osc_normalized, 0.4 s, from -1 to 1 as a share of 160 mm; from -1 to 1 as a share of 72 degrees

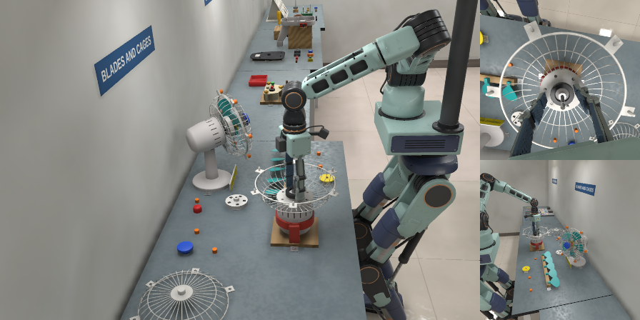R 384 324 161, 1 -1 -100, -38 93 -1, 66. Base. Camera 376 1495 863, 12 -88 -46, -99 -11 -6

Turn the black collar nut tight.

[0.001, 0.003, 0.000, -0.006, 0.003, 0.641, 0.04, 0.000, 0.000, 0.000]
